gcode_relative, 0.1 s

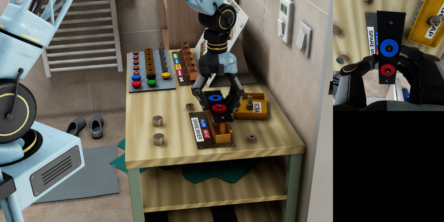R 681 -187 94, 0 0 -100, 64 -77 0, 51, tips 0 -38 176, 30 36 178, 0 36 178, -30 36 178. Camera -374 -780 724, 70 53 -47, 58 -82 -6

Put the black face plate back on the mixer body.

G91 G1 X0.1 Y0.0 Z-2.1 A0.0 B0.0 C0.0 S36.1
